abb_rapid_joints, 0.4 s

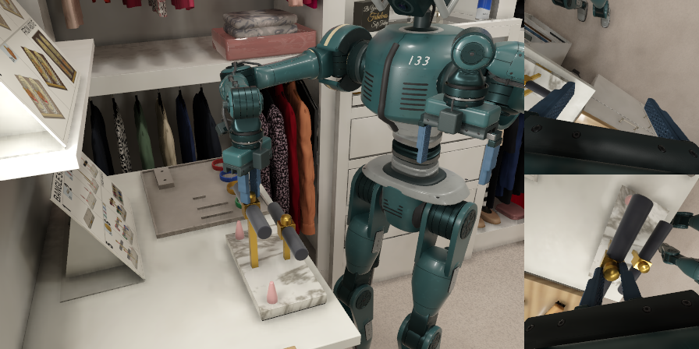R joints 84 20 -79 80 83 -98 -45, 516 -68 222, 0 0 -100, -97 -25 0, 25. L joints 117 71 -90 131 -66 103 -117, 308 267 338, 0 0 -100, 0 100 0, 110. Torso joints 510. Base. Camera 1034 617 710, -56 -69 -46, -77 64 -4
T_ROB_R: MoveAbsJ [84.2,19.6,-78.5,80.0,83.0,-98.3,-44.9], vmax, fine, tool0;
T_ROB_R: g_MoveTo 24.9;
T_ROB_L: MoveAbsJ [116.5,70.9,-89.6,130.5,-66.5,103.3,-117.5], vmax, fine, tool0;
T_ROB_L: g_MoveTo 110.0;
Set_torso [510.3];
Set_base [0.0,0.0,0.0];

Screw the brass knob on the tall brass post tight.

T_ROB_R: MoveAbsJ [83.3,19.2,-77.1,79.7,82.0,-99.3,5.8], vmax, fine, tool0;
T_ROB_R: g_MoveTo 0.0;
